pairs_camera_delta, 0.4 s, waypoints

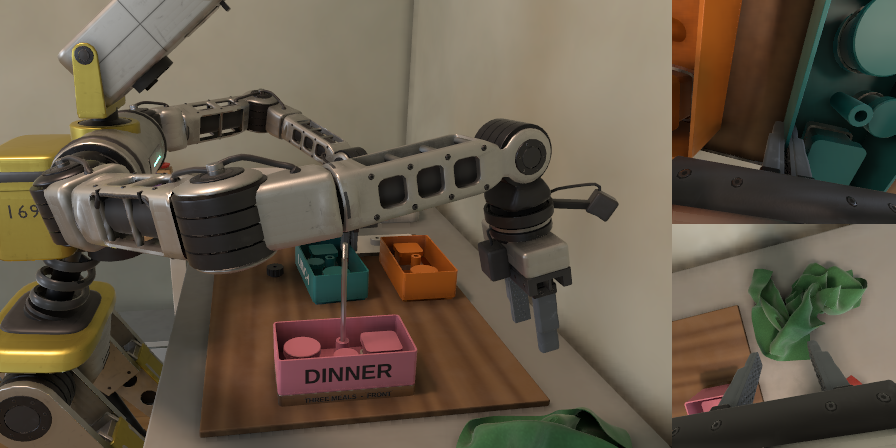R 225 115 658, 24 90 36, 15 33 -93, 56. L 28 72 1249, -2 94 34, -97 7 -23, 3. Base. Camera 1310, 2 -94 -34

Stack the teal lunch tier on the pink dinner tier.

L: position x=+1 y=-57 z=-21 rotation rx=+0.0 ry=+0.0 rz=-0.1 grip=-3 | base forward=+0 left=+0 turn_left=+0.0
